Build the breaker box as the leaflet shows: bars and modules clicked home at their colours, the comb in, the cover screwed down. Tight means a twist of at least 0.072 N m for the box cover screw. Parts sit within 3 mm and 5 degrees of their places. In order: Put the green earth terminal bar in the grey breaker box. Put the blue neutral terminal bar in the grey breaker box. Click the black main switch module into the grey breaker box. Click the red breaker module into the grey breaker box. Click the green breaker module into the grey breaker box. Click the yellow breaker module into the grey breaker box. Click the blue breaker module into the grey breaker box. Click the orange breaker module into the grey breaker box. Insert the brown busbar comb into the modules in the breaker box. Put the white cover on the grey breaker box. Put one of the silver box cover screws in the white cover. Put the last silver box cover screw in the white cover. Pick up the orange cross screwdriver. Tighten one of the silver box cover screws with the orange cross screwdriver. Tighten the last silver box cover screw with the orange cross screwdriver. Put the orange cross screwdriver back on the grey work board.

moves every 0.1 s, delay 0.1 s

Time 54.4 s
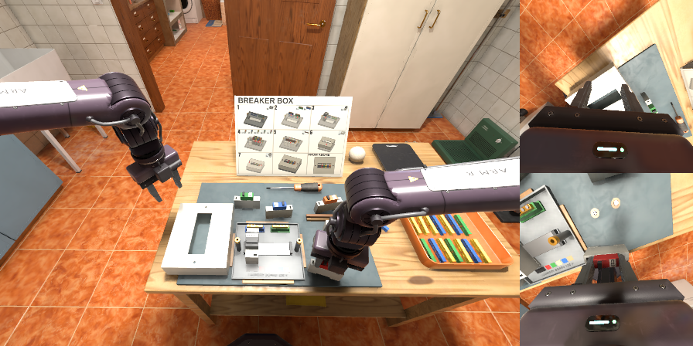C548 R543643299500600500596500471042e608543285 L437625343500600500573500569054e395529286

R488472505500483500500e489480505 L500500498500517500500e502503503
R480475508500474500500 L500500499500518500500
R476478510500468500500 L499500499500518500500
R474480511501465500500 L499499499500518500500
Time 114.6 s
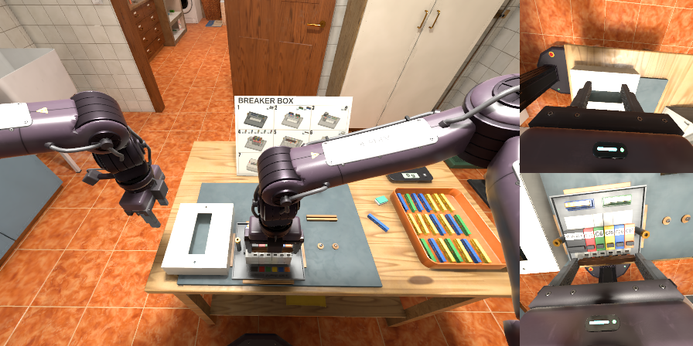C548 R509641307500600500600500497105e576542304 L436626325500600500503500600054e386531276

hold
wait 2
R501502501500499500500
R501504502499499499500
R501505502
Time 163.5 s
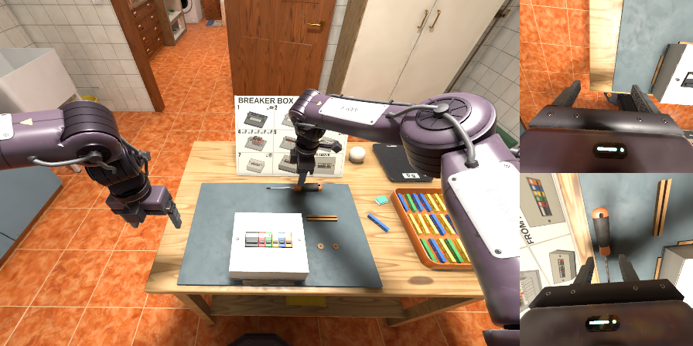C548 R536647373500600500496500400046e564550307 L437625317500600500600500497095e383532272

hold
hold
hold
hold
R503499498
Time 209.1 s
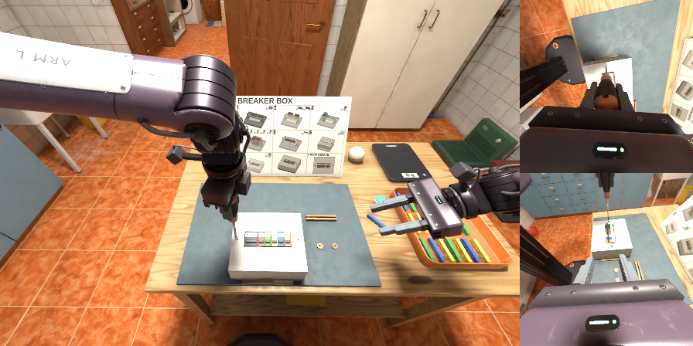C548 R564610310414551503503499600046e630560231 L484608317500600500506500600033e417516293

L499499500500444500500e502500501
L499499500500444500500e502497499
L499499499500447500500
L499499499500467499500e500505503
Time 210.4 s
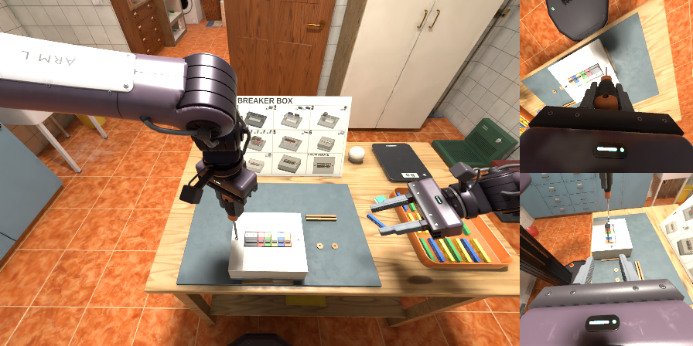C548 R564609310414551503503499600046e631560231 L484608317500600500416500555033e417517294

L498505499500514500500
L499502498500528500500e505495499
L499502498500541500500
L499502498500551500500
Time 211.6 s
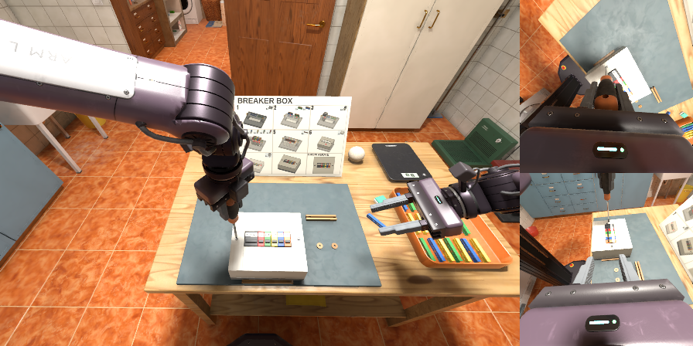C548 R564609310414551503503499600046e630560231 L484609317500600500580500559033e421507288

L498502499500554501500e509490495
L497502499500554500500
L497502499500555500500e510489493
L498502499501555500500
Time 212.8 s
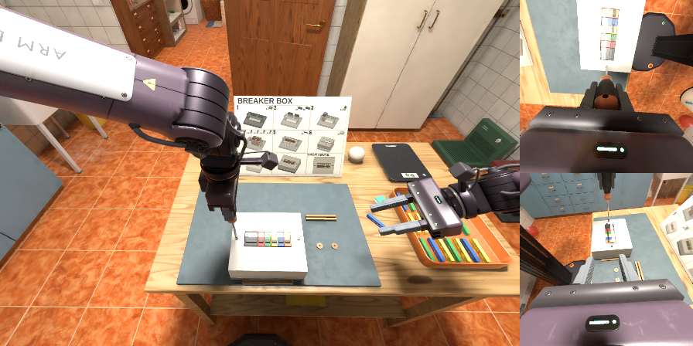C548 R564610311414551503503499600046e630560231 L484609318501600500466500406033e425502284

L499502499501533500500
L499502498501514500500
hold
hold
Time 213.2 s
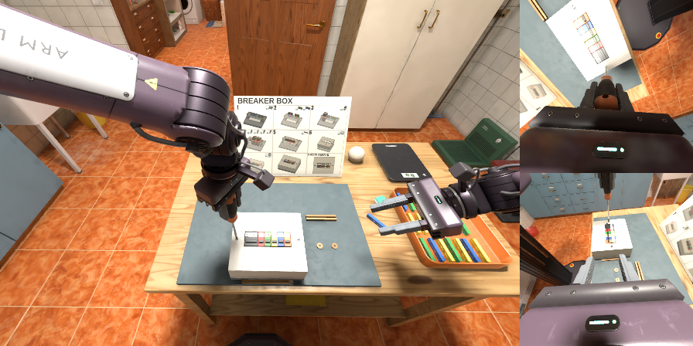C548 R564610311414551503503499600046e630560231 L484609317501600500442500419033e425501283

L498502499500496500500
L498501499500490500500
L499498499500492500500
L499495499
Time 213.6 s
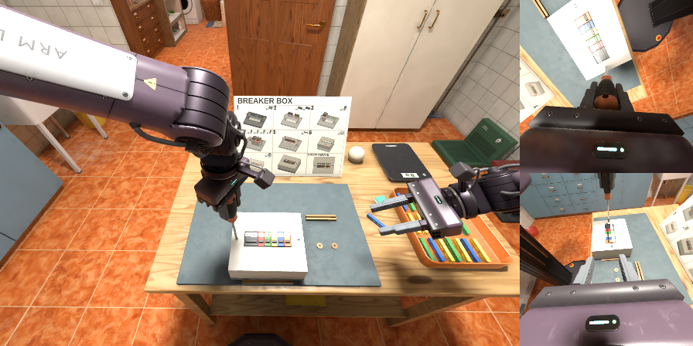C548 R564610310414551503503500600046e631560231 L483609317501600500450500414033e425501284

L499495499
hold
hold
hold
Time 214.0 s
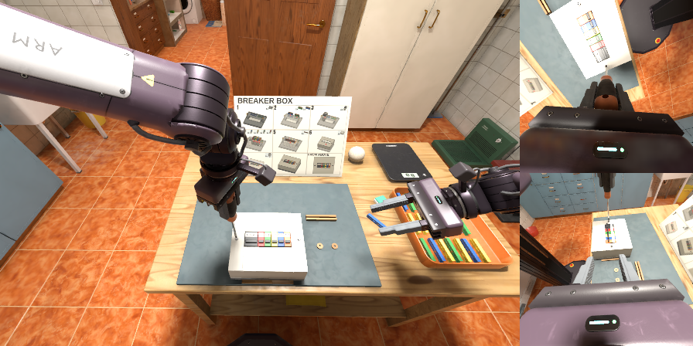C548 R564609310414551503503499600046e631560231 L484608317500600500450500413033e424501283

hold
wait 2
L499495499
L499491499500498500500
L501489499500492500500
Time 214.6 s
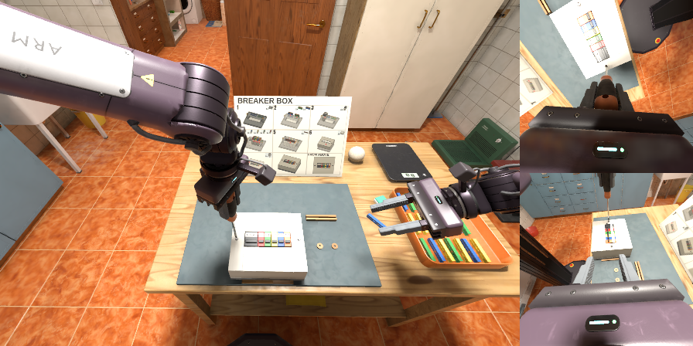C548 R564610310414551503503499600046e631560231 L484607317501600500450500413033e424500282

L504489498500485500500
L507492499500476500500
L510496499500467500500
L512499498500463500500
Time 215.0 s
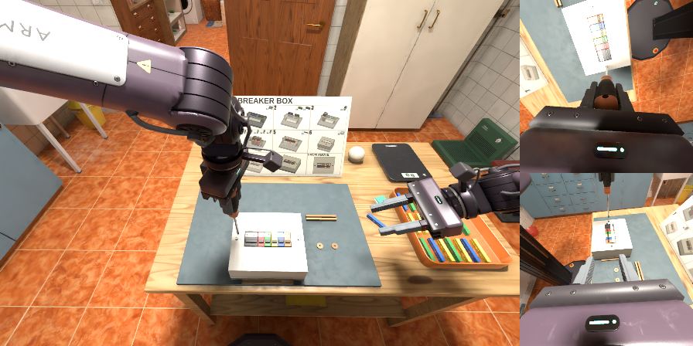C548 R564609310414551503503499600046e631560231 L487603317500600500485500401033e425501284

L512499499500462500500
L511499499500462500500
L511500498500462500500
L511500498500461500500
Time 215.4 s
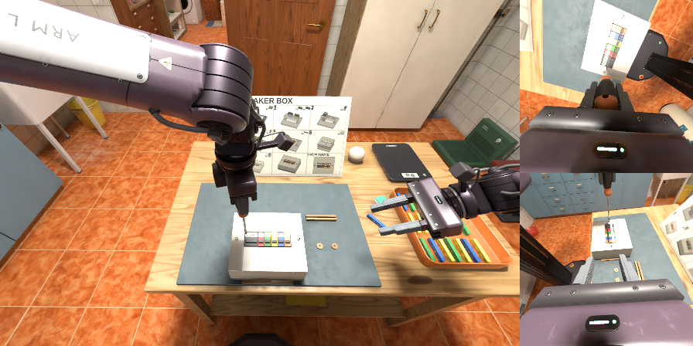C548 R564610310414551503503499600046e630560231 L492603317500600500535500406033e427505288

L511499499500461500500e510507509
L512499499500461500500e511506508
L512499498500462500500
L511499499500462500500
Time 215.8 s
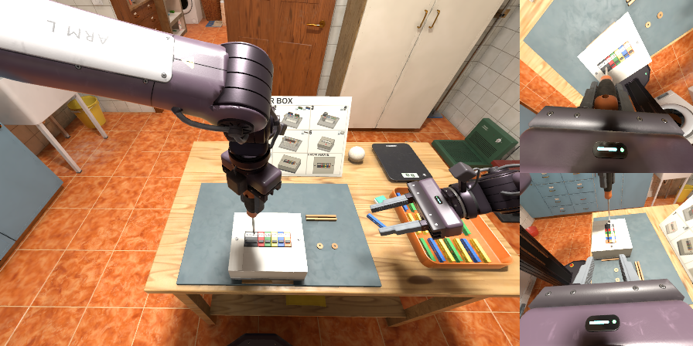C548 R564610310414551503503499600046e630560231 L498603317500600500586500448033e430509292

L511500499500462500500
L512500499500461500500
L512499498500461500500
L511499498500461500500e511507506
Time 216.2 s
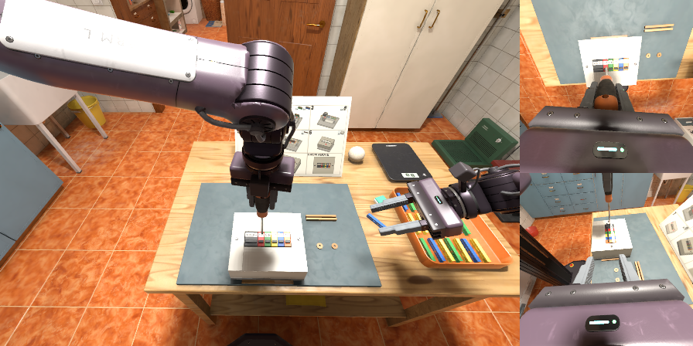C548 R564609310414551503503499600046e630560231 L504603317500600500600500505033e434513296

L511499498500462500500e512504504
L512499499500462500500e514499501
L512499499500461500500e514501502
L511499499500461500500e513502503
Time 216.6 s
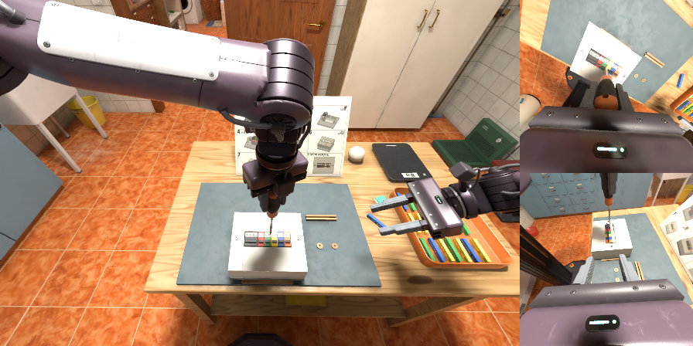C548 R564609310414551503503499600046e630560231 L509603317500600500580500560033e439514297

L511500499500462500500e513500501
L511500499500462500500e513502502
L511499498500461500500e513502501
L512499499500461500500e514501500
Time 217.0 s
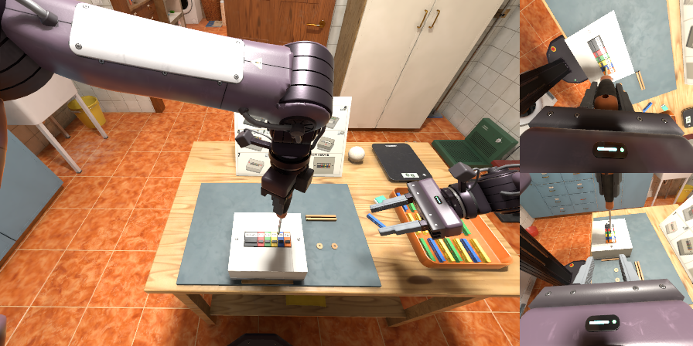C548 R564610310414551503503499600046e630560231 L515603317500600500532500595033e444514298

L512499499500461500500e514502500
L511499498500461500500e514500499
L511499498500462500500e513502500
L511499499501462500500e514501499
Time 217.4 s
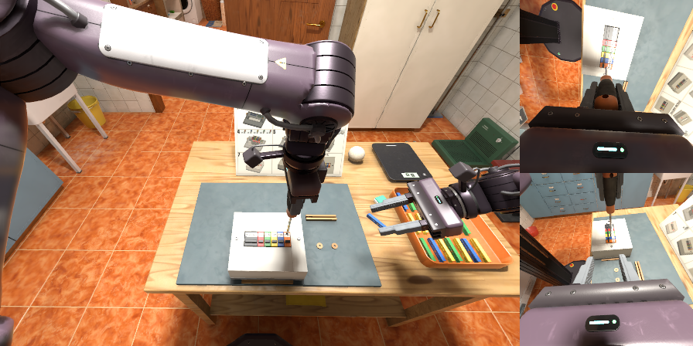C548 R564609310414551503503499600046e630560231 L520603317500600500474500597033e450514297

L511500499500462500500e514501499
L511499499500462499500e513506502
L510499499500465499500e511510505
L507499498500473500500e510507503
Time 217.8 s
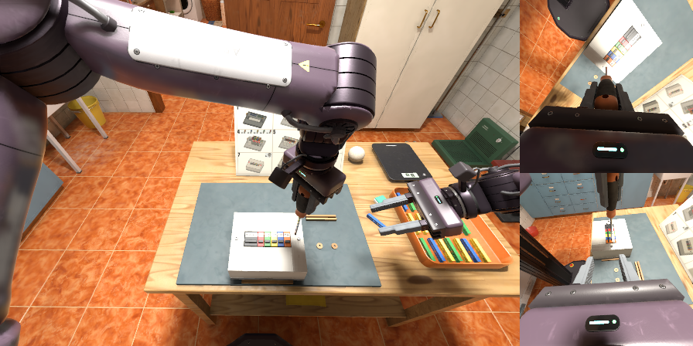C548 R564609310414551503503499600046e630560231 L525603317500600500430500572033e454516298

L504499498500482500500e509501499
L501499498500492500500e506499498
L500499499
hold
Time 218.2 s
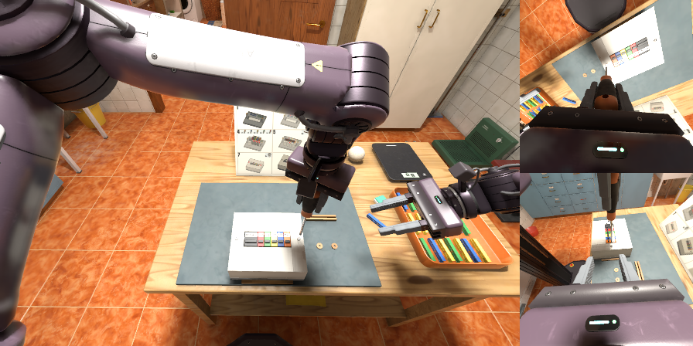C548 R563609310414551503503499600046e630560231 L527603316500600500416500555033e456516298

hold
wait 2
L498499498500499500500
hold
L499499499
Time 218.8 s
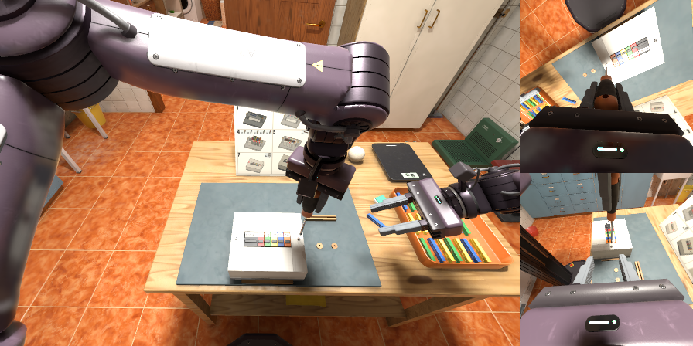C548 R564609310414551503503499600046e630560231 L527603316500600500416500554033e456517298

hold
L499500499
L498503498
L498506498
L498508498
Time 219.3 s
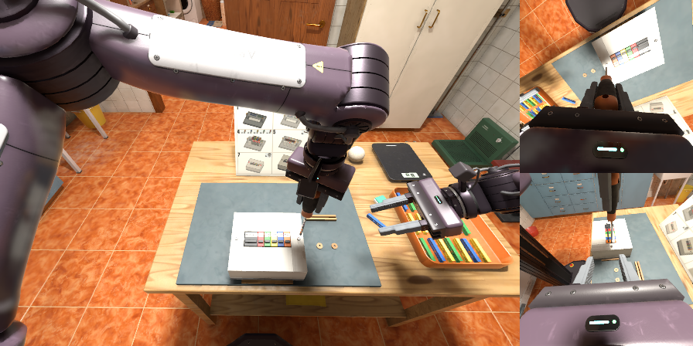C548 R564609310414551503503499600046e630560231 L527605316500600500416500554033e456517298

L498508498
L498508499
L499508499501503500500
L499505498500515500500
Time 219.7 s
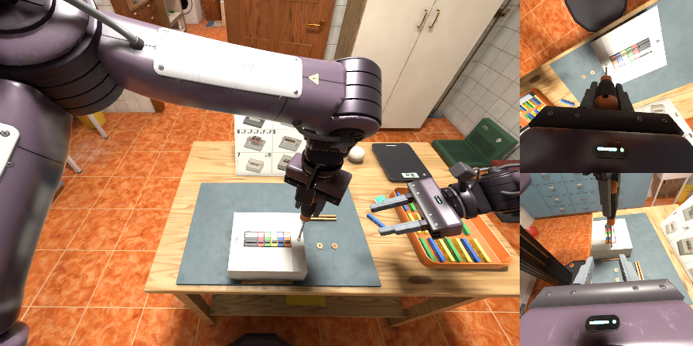C548 R564609310414551503503499600046e630560231 L527608316500600500417500555033e456519299

L499504498500529500500
L498504498500541500500e504490493
L498504498500550500500e505487491
L498503498500554500500e506488490
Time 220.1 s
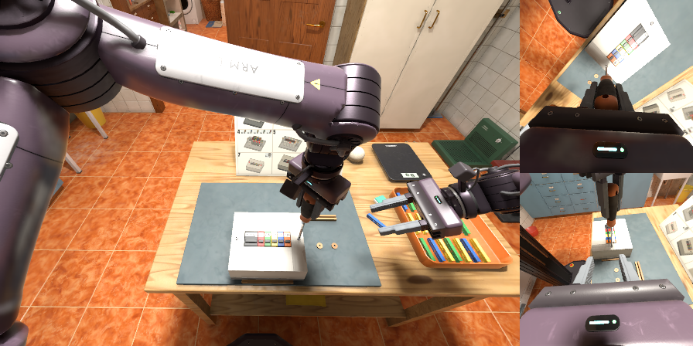C548 R564610311414551503503499600046e630560231 L527609316500600500461500592033e457515297

L498503498500554500500
L498503498500554500500
L498503498500554500500e509487488
L498503498501555500500
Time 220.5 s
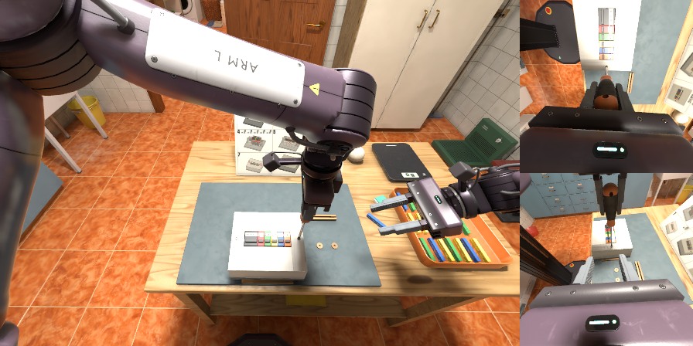C548 R564609310414551503503499600046e630560231 L527609316501600499540500591033e459509292

L498503497501555500500
L498503498501554500500
L498503499500554501500e512490485
L498503499500555501500
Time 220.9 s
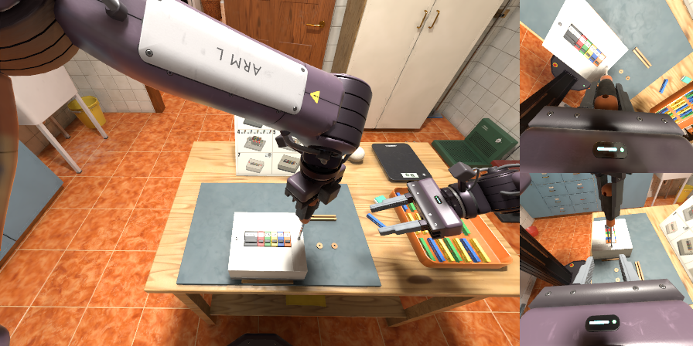C548 R564610311414551503503499600046e630560231 L527609316501600500591500542033e462504286

L497503499501555500500e507497494
L497503499501554500500e503501500
L497503500500554500500e503502502
L498503500500554500500e503503503
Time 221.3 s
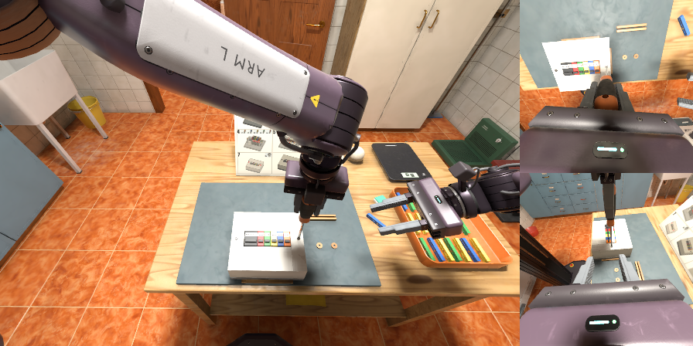C547 R564609311414551503503499600046e630559231 L526609316500600500592500462033e463502284

L498503500501554500500e503503502
L498503499501555500500e504502500
L498503500501555500500e503502501
L499502500501554500500e503503502
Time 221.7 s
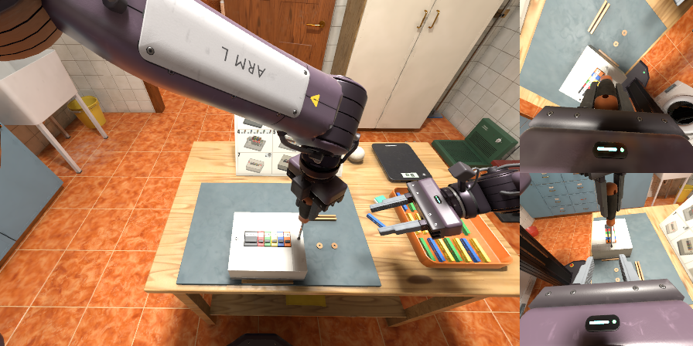C548 R564609311414551503503499600046e630560231 L526609316500600499534499406033e463502284

L499502500501554500500e503503502
L499502500501554500500e504502501
L499502500501551500500e503502501
L499502499501532500500
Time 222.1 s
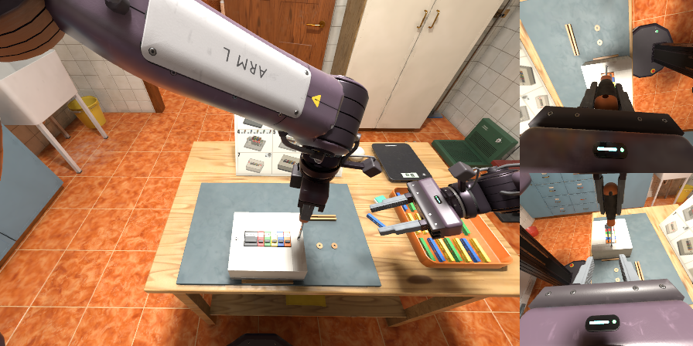C548 R564609311414551503503499600046e630560231 L526609317500600500448500415033e463502284

hold
hold
hold
L498498500
